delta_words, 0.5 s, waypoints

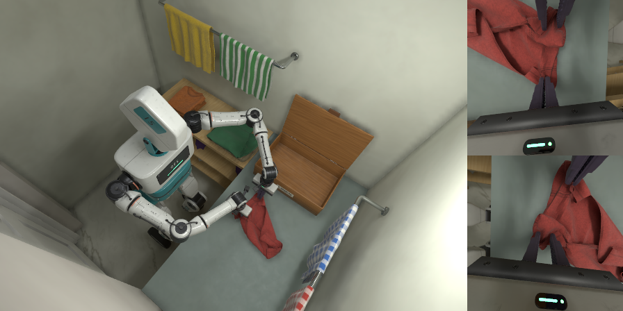R 104 1475 515, 9 99 11, 80 -1 -60, 26. L 216 1456 604, -6 100 -6, -80 -1 60, 3. Base. Camera 2303, 4 86 51, 100 -5 0

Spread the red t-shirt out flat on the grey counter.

R left 1 down 4 away 1 tipleft 1 close 6 L right 0 close 1 B500500500
